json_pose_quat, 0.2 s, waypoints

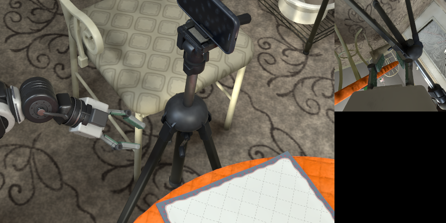R 686 269 771, 80 18 -57, 7 92 39, 37. Base. Camera 802 -435 1845, -4 59 -81, 99 15 6
{"arm": {"position": [0.686, 0.269, 0.771], "rotation": [0.434, 0.122, 0.878, 0.161], "gripper": 0.037}, "base": [0.000, 0.000, 0.000]}

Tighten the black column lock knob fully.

{"arm": {"position": [0.679, 0.285, 0.775], "rotation": [0.471, 0.076, 0.875, 0.083]}}
